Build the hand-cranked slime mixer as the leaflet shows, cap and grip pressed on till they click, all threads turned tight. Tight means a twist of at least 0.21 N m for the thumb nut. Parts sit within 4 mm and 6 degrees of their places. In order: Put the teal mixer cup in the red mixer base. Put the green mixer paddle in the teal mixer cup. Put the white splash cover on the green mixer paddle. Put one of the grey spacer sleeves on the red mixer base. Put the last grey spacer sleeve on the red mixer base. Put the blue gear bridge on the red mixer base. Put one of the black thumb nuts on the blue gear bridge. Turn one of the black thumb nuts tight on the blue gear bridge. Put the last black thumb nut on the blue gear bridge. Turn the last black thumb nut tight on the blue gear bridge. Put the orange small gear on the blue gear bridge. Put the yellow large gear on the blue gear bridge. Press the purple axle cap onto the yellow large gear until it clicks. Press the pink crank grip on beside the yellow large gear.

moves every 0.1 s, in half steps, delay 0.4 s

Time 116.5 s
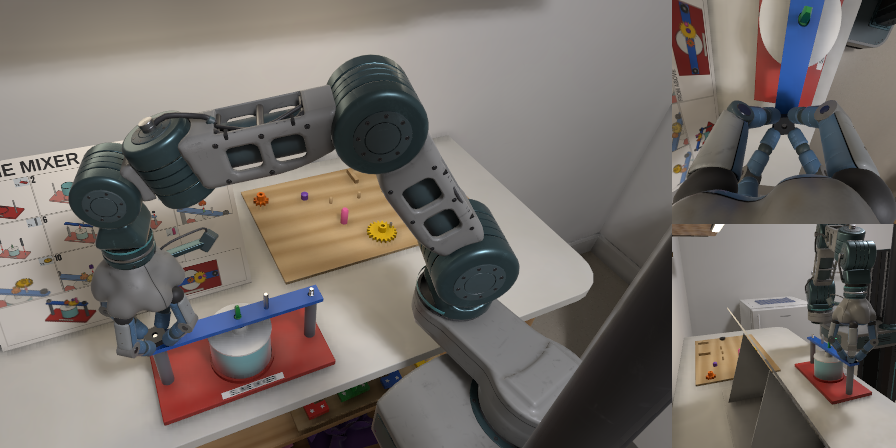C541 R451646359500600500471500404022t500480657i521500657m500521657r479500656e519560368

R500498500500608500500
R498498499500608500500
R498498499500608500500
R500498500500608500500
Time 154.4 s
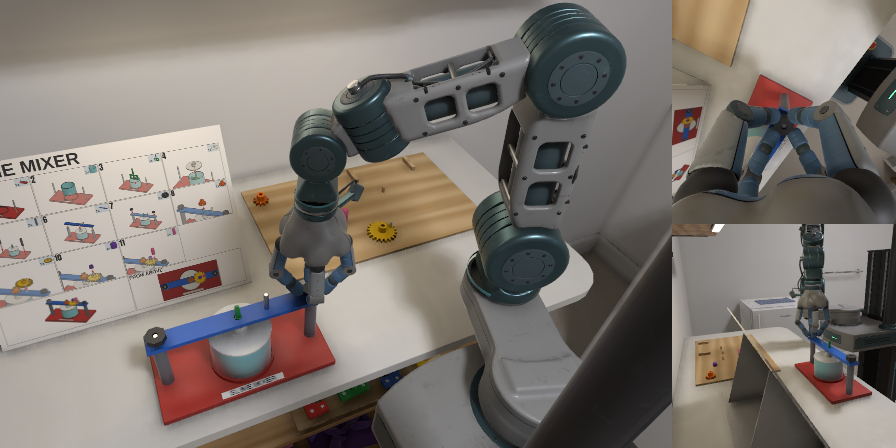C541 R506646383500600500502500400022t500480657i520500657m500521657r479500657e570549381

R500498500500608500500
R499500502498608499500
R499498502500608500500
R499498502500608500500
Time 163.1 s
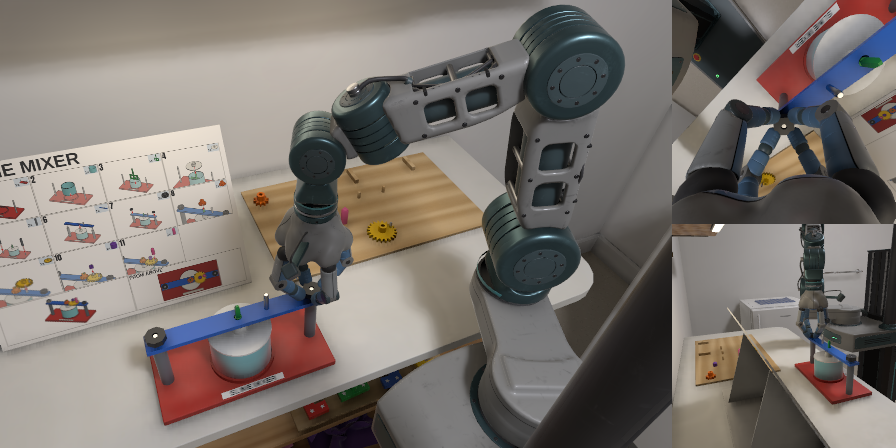C541 R505646383500600500458500591022t500479656i520500656m500520657r480500657e570549381

R500498500500552500500t500515492i476500486m500474485r524500486
R502498501500552500500t500517491i474500484m500471483r527500484
R502498501499554502500i473500484m500471482
R500498500499550502500
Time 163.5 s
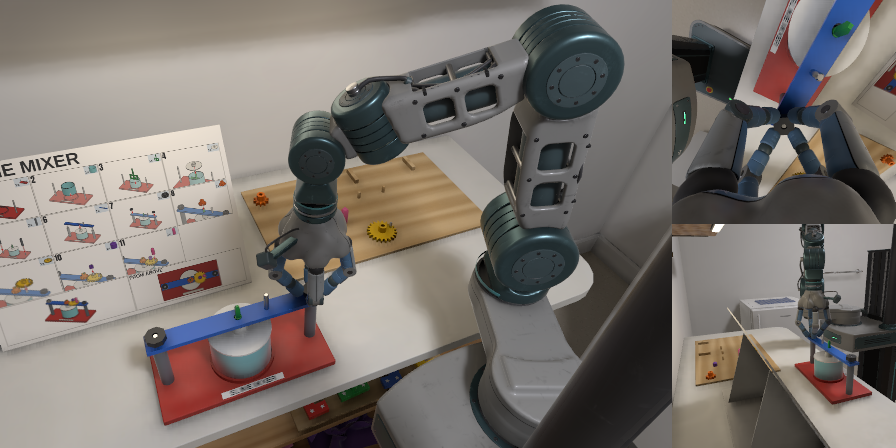C541 R505646383500600500495500600022t500479656i521500656m500520657r479500657e570549381

R500498500500536500500
R500498500500524500500
R500500500500492500500
hold
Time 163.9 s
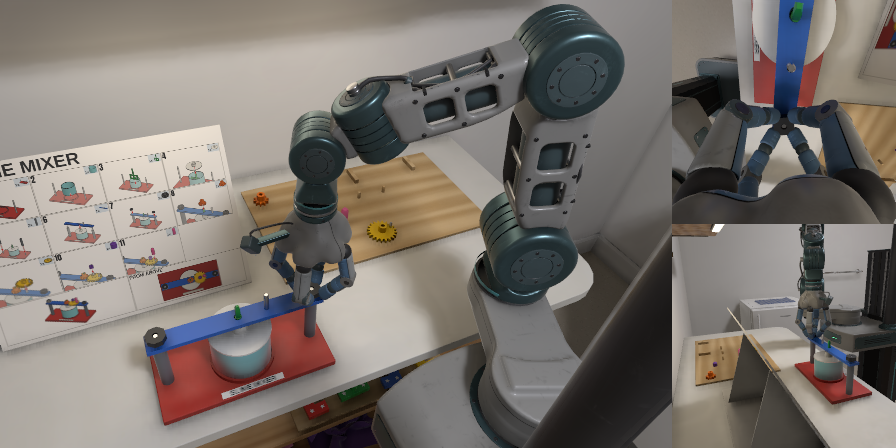C541 R505646383500600500532500595021t500480656i520500656m500520657r480500657e570549381

R500500500500494500500
hold
hold
Rt500510495i483500491m500482490r517500491
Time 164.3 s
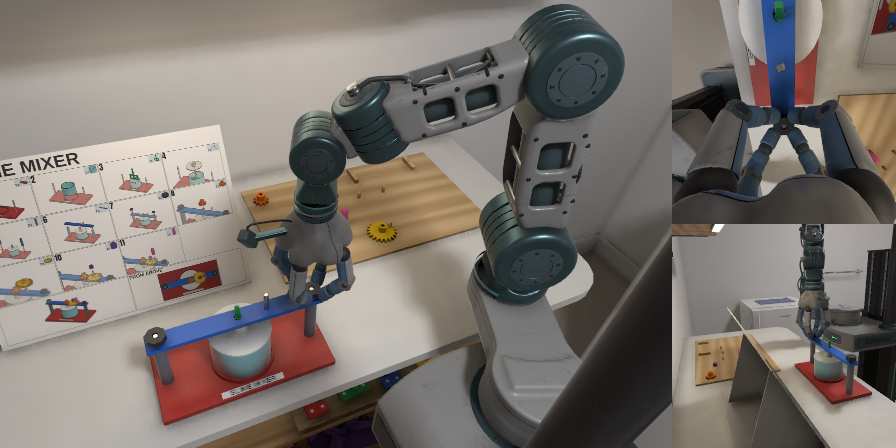C541 R505646383500600500537500593021t500480656i520500656m500520657r480500657e570549381

Rt500502500i497500499m500497499r503500499
Rt500498500i502500500m500502500r498500500
Rt500496500i504500500m500504500r496500500
Rt500494500i506500500m500507500r494500500
Rt500493500i506500500m500507500r493500500
Rt500496500m500505500r495500500
Rt500498501i503500501m500502500
R500492500
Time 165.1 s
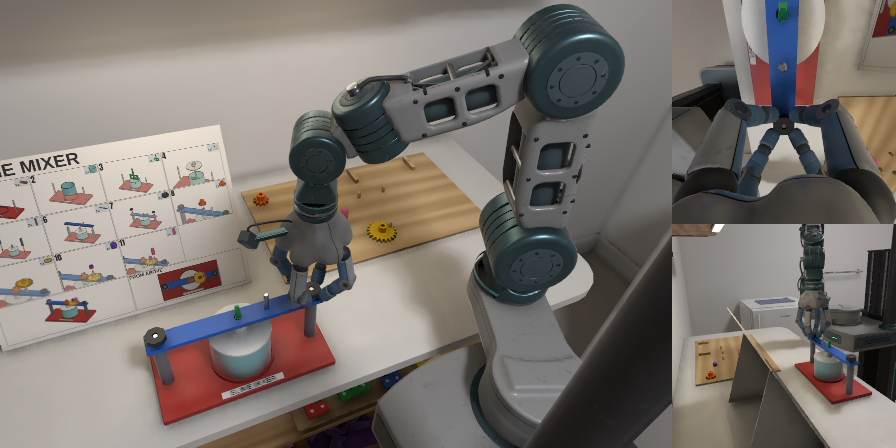C541 R505646383500600500537500593027t500477656i523500657m500523657r477500657e570549381

R500476500
R498460506500498500500t500504500i496500500m500496500r504500500
R495452526500494500500
R492458552500490500500
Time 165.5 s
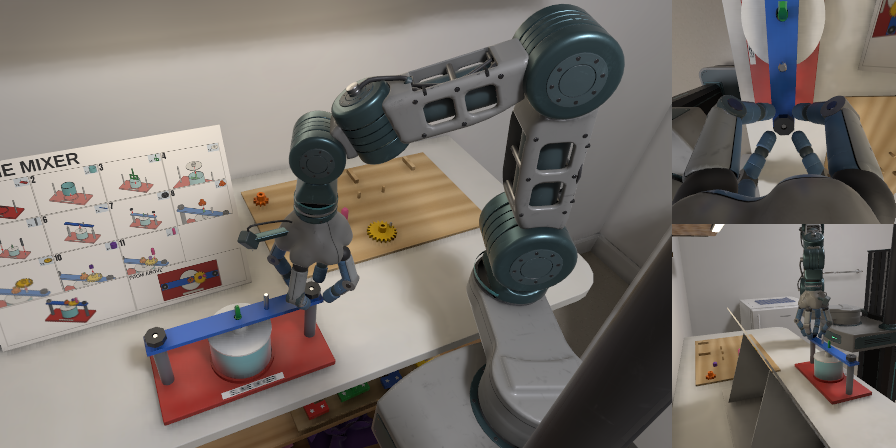C541 R505646383500600500537500593039t500471657i529500657m500529657r471500657e570549381

R493480584500484500500t500503499i495500498m500496498r504500499
R496502605500480500500t500501500i499500500m500499500r501500500
R504518615500480500500t500502499i496500499m500496499r503500499
R511526615500480500500t500505498i492500497m500492497r507500497
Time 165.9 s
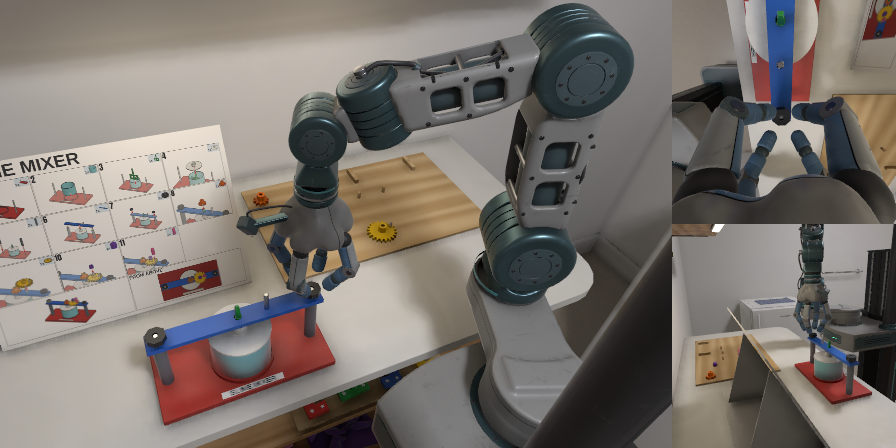C541 R505639385499600500536500593034t500473657i527500658m500527657r473500657e573549381

R516530614503480499500t500499501i501500501m500501501r499500501
R516534611503480499500
R514536610502480501500
R509538611502478501500t500499500
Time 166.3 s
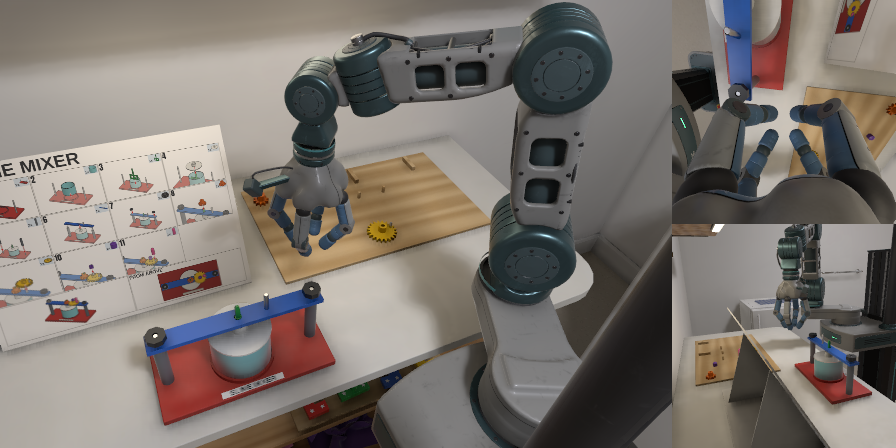C541 R504638405500600499523501597029t500476657i524500657m500524657r476500657e570550385

R500540610502478501500
R487542608502478501500i501500500
R471542603502480501500
R454542596502480501500e443562565
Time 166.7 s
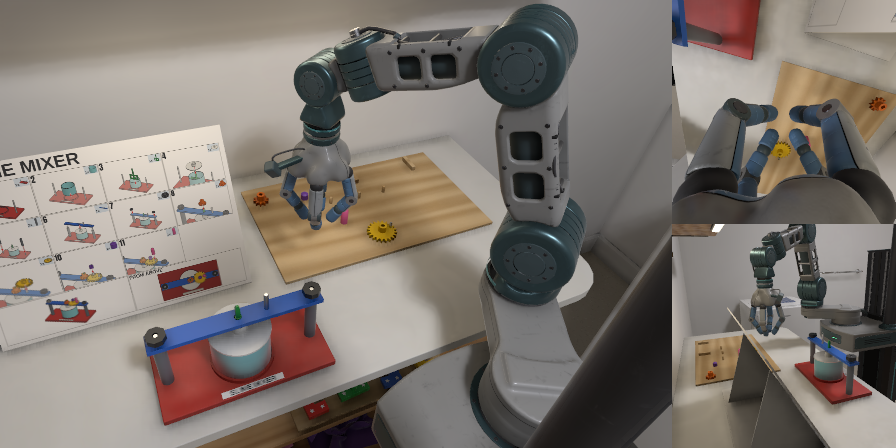C541 R507645428500600499508501600030t500475658i524500657m500524657r476500657e565553394

R432542585503480499500
R419540573503480499500
R405534557503482502500
R407530544503486502500
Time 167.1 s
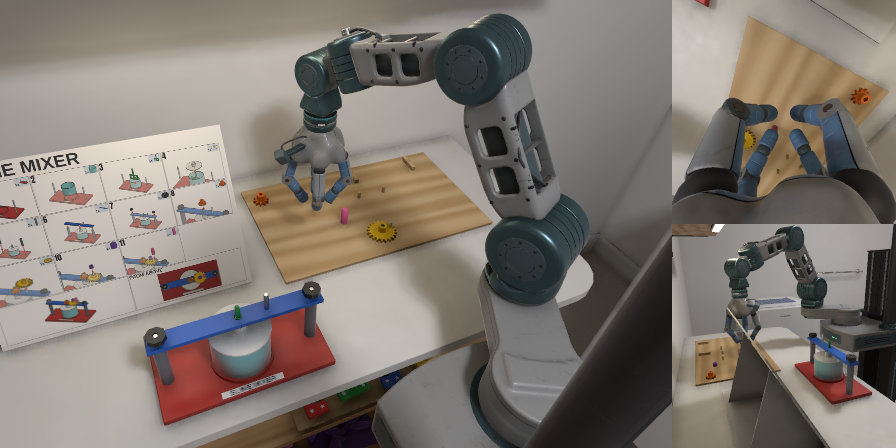C541 R505653451500600499493501600030t500475657i525500658m500525657r475500657e555561407

R418524530503490502500
R433520518502492501500
R456516509
R476512504502498501500
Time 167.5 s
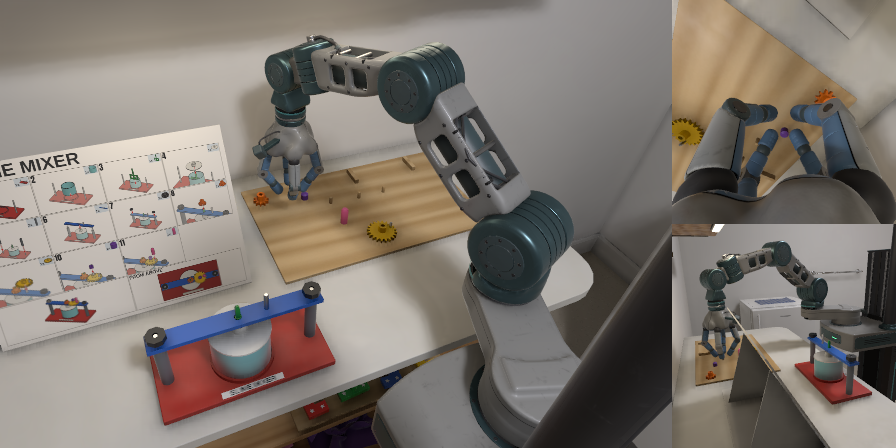C541 R490661467500600499478501598030t500475657i525500658m500525657r475500657e539577419

R492506502
hold
hold
hold
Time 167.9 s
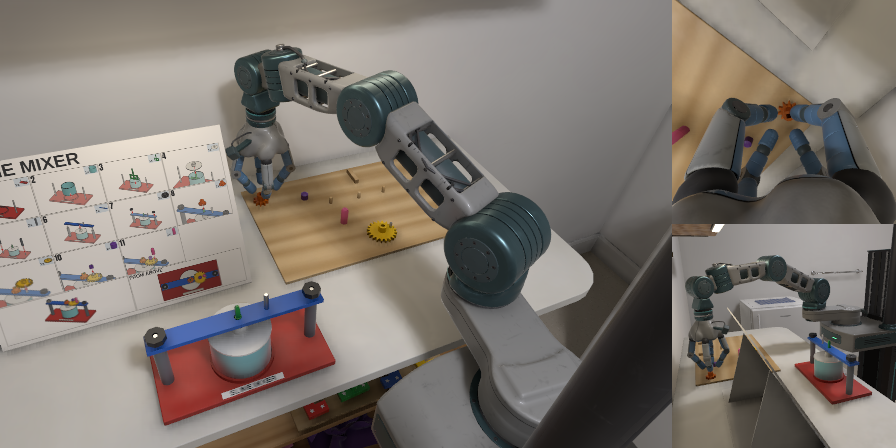C541 R477666472500600499473501596030t500475657i525500658m500525657r475500657e527589423

hold
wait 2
R500512500
R500524500
R500526500501500498500
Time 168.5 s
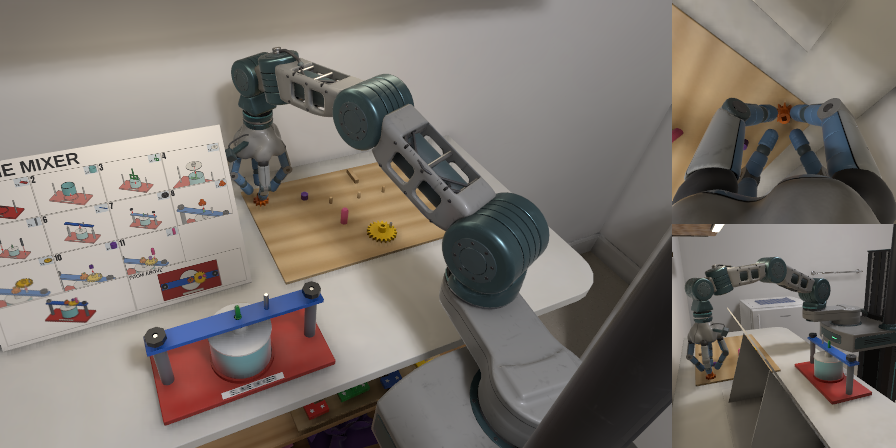C541 R476667473499600499472500596030t500475657i525500658m500525657r475500657e526590423

R498518499
hold
hold
R502500501
Rt500506500i495500500m500495500r506500500
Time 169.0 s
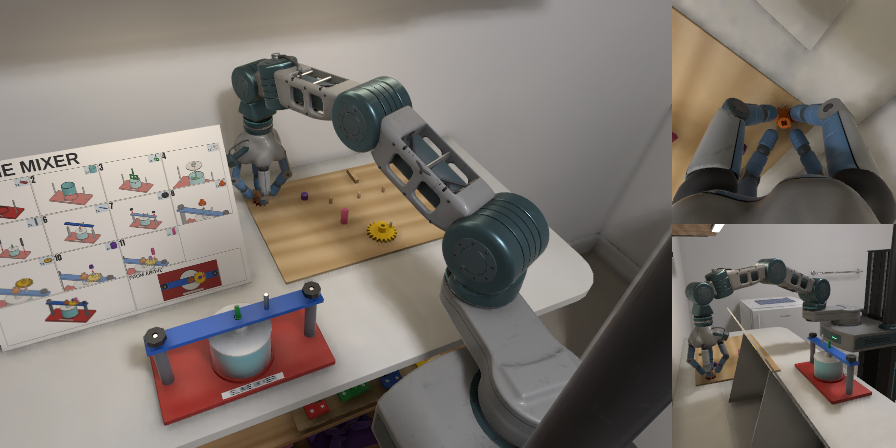C541 R476670473500600500473500596030t500475657i525500658m500525657r475500657e526591423

Rt500510500r510500500
Rt500505500i495500500m500495500r505500500
Rt500505500i495500500m500495500r505500500
Ri495500500m500495500r503500500
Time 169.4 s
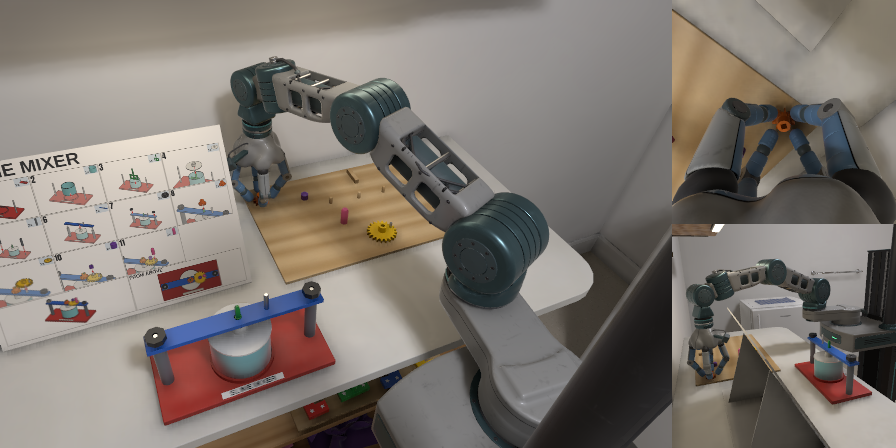C541 R476672473500600500472500596030t500475657i525500658m500525657r475500657e525592423

Rt500503499i495500498m500496498r505500498
Rt500507496i489500494m500489494r512500494
Rt500510494i485500491m500485491r516500491
Rt500508496i487500493m500487493r513500493
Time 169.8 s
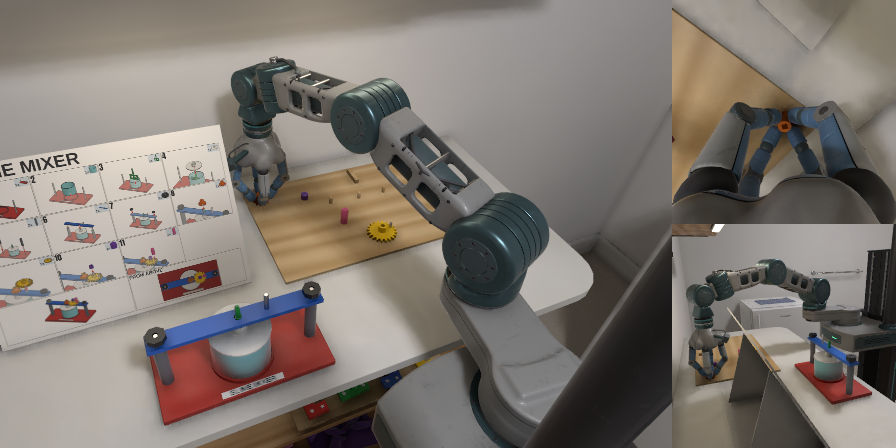C541 R476672473500600500472500596017t500483657i519500658m500519658r482500658e525592423

Rt500508495i487500493m500486492r514500492
Rt500510495i485500492m500484491r516500491
Rr517500491
Rt500511495i484500491m500483491
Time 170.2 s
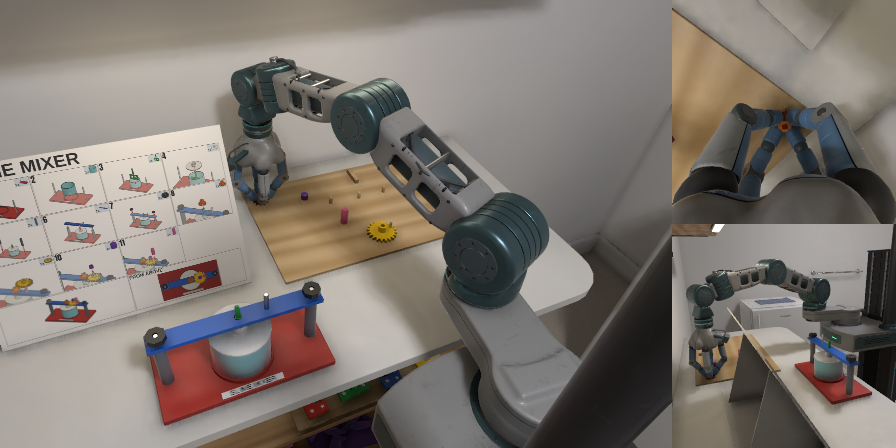C541 R476672473500600500472500596013t500485657i516500657m500517657r485500657e525592423

Rr517500490
R504496498t500511494
R510488495500498500500
R529480485500496500500
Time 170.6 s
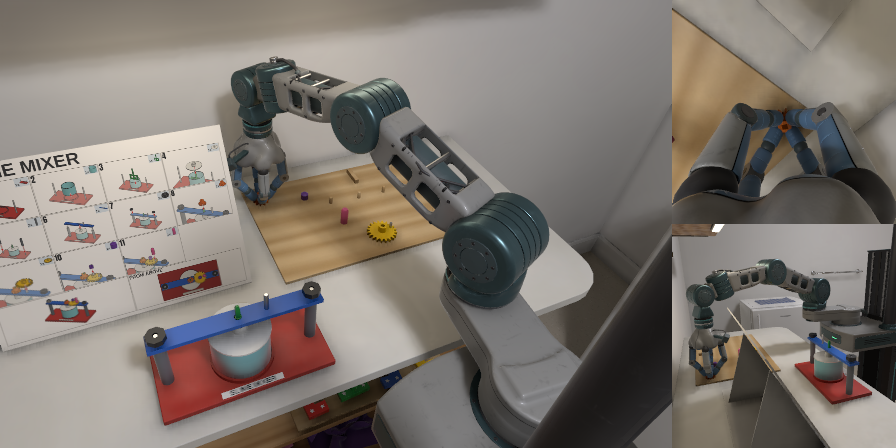C541 R476672473500600500472500596012t500485656i516500657m500516657r485500657e525592423

R555476474500494500500
R576474457499492502500
R588470443499488502500e590426468
R585466432498486499500
R578460422498484499500
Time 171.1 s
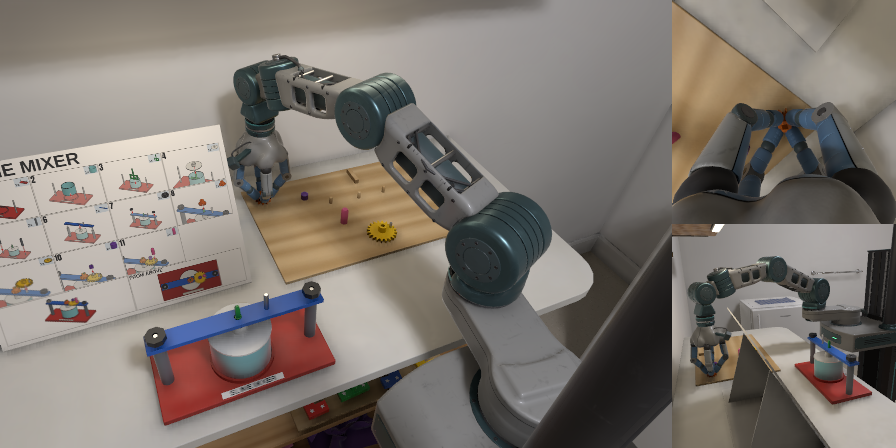C541 R478670471500600500471500596012t500485656i516500656m500517657r485500657e528588422

R556456410498482499500
R536454401498480499500
R512452398498480499500
R487452396497480498500
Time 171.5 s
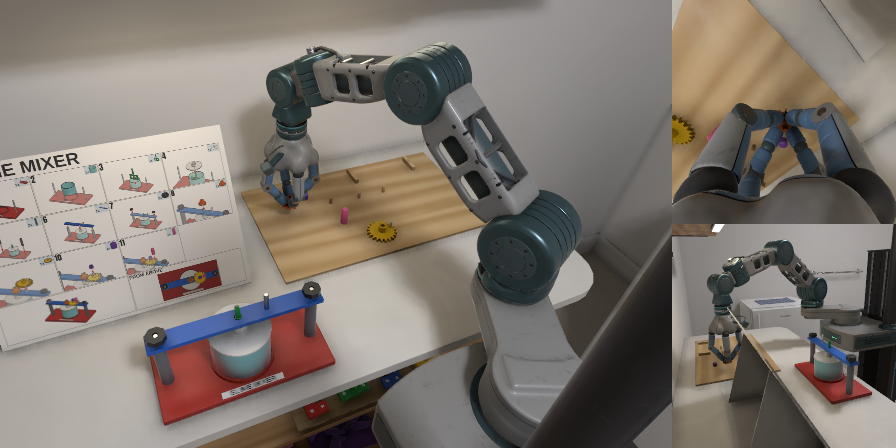C541 R495664460499600501463499593012t500485656i516500656m500516657r485500656e545572415

R467454397497480498500
R452456402498480499500
R444458403498480499500
R440458406498482499500
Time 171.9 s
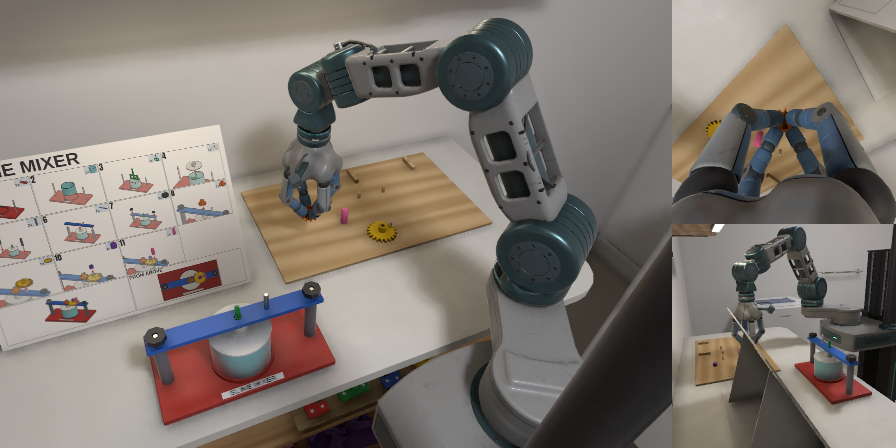C541 R503654440499600501451498587012t500485656i516500656m500516657r485500656e558560402

R437460406498482499500
R437462406498482499500
R440464406500480500500
R446466403500480500500
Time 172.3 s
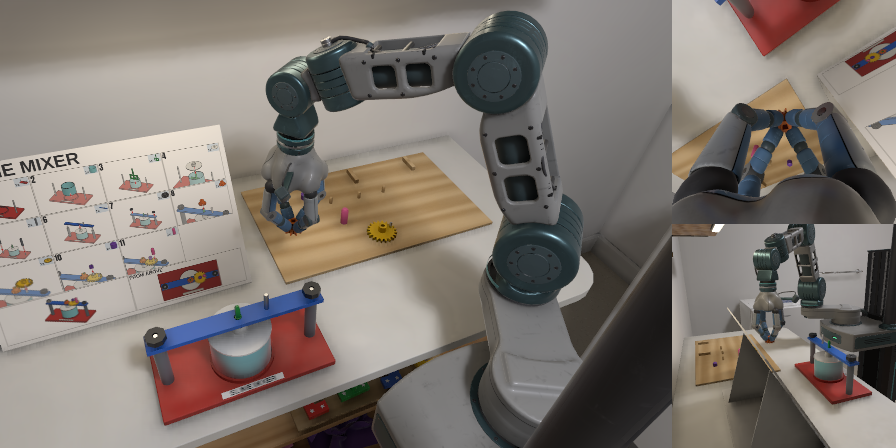C541 R495645419499600500439499579012t500485656i516500656m500516657r485500656e558555392

R460470397500480500500
R473476392498478499500
R491490401498480499500
R508510419500484500500
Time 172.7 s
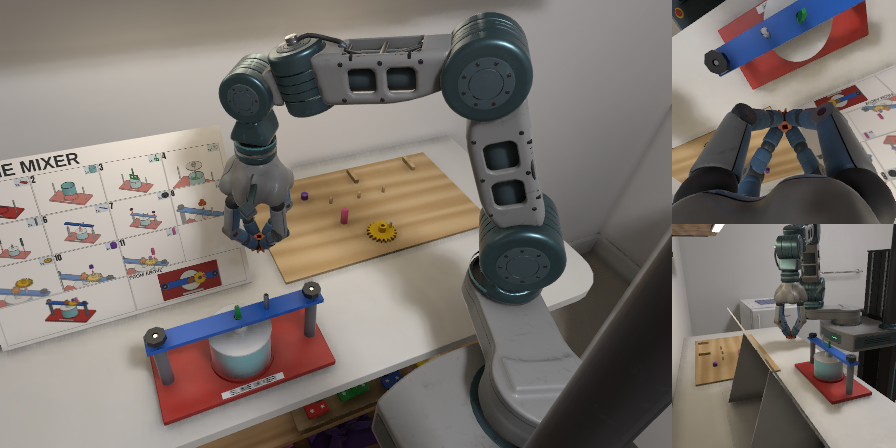C541 R482637400500600500429500570012t500485656i516500656m500516657r485500656e551554386

R515524448499490502500
R512528474
R504522493498498499500
hold
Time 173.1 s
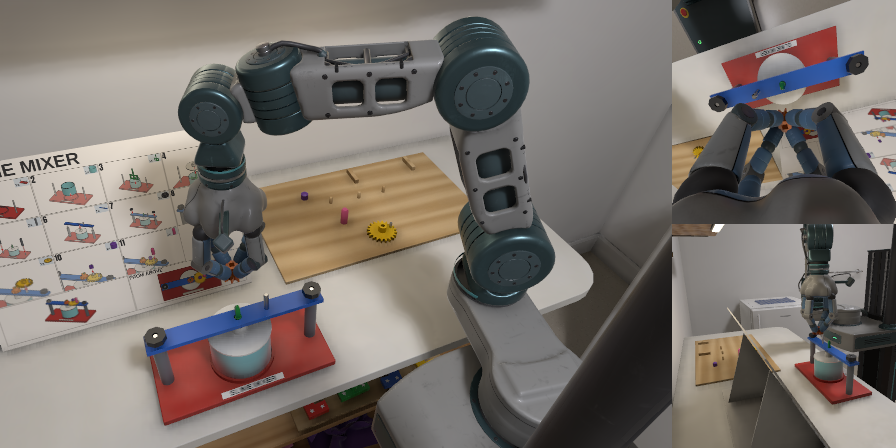C541 R476632378500600500419500559012t500485656i516500656m500516657r485500656e547553379

hold
hold
hold
hold
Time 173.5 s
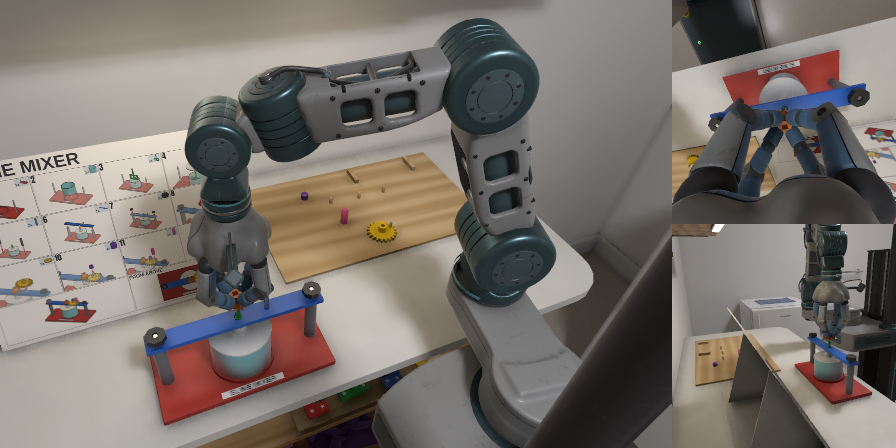C541 R478637371500600500416500555012t500485656i516500656m500516657r485500656e547553377

R500502500
R500504500500504500500
R500506500
R500508500e503508502
R500510500
